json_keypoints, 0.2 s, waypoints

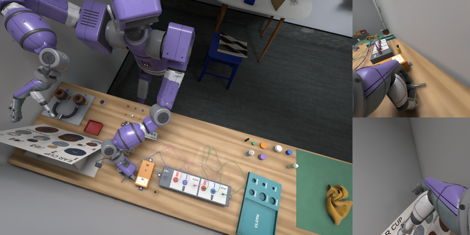R 529 -230 387, 73 27 -63, 44 -89 12, 96, tips 15 -12 123, 21 106 124, 4 106 125, -13 107 122. L 634 76 -1, 34 -6 -94, -17 -98 0, 13, tips 17 -27 106, 17 -67 108, 6 -43 75, -10 -40 66. Base. Camera 615 303 961, -38 -6 -92, -27 96 5
{"right": {"points": [441.5, -262.5, 462.8, 503.3, -178.0, 380.4, 554.4, -281.2, 394.5], "thumb": [14.9, -12.0, 123.1], "index": [21.1, 105.6, 124.2], "middle": [3.9, 106.3, 125.3], "ring": [-12.5, 106.7, 121.6]}, "left": {"points": [592.4, 83.4, 111.4, 630.8, 60.3, -1.1, 636.5, 92.6, -1.0], "thumb": [17.5, -27.3, 106.4], "index": [17.4, -66.8, 107.6], "middle": [6.2, -43.4, 74.7], "ring": [-10.1, -40.3, 66.0]}, "base": [0.0, 0.0, 0.000]}

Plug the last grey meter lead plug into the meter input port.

{"right": {"points": [441.6, -262.4, 463.7, 503.2, -178.0, 381.1, 554.3, -281.1, 395.1]}, "left": {"points": [592.3, 85.3, 116.2, 626.5, 62.5, 2.3, 632.3, 95.3, 2.3], "thumb": [17.3, -27.0, 106.1], "index": [17.1, -67.1, 107.8], "middle": [6.2, -43.6, 75.2], "ring": [-10.0, -40.3, 66.1]}, "base": [0.2, 0.2, 0.000]}
